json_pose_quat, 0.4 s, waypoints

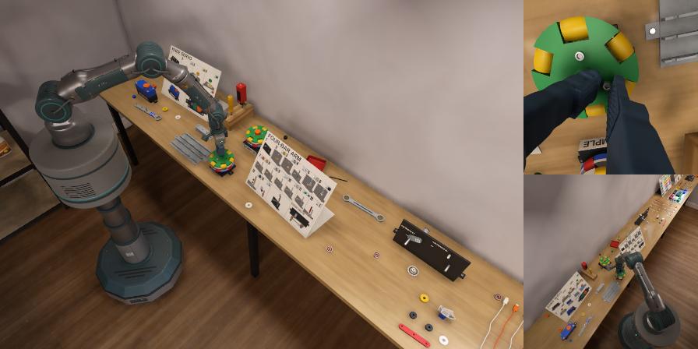R 105 -596 910, 2 2 -100, 98 17 2, 13. Base. Camera -1185 -635 2235, 64 -8 -77, -15 -99 -1
{"arm": {"position": [0.105, -0.596, 0.910], "rotation": [0.001, -0.642, -0.766, -0.014], "gripper": 0.013}, "base": [0.000, 0.000, 0.000]}

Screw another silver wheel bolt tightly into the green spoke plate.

{"arm": {"position": [0.091, -0.604, 0.906], "rotation": [-0.003, -0.708, -0.706, 0.001], "gripper": 0.014}}
